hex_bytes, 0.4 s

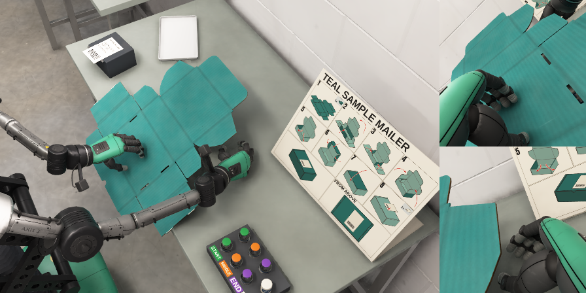R 28 1086 832, -14 48 87, 98 -6 19, 32, tips 15 24 124, 21 70 125, 4 70 126, -12 71 122, -27 73 109. L -264 1108 802, 43 87 25, -76 49 -43, 47, tips 14 -16 125, 20 -77 125, 4 -78 125, -13 -78 121, -27 -80 109. Base. Camera 1947, -1 79 61, 100 1 0

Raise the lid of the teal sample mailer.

8D877797586680B7BDAAB8008008008008008008008008008008008008008008008008008008008008008A68008008008008008007F47F77FE800800800800800800800800800
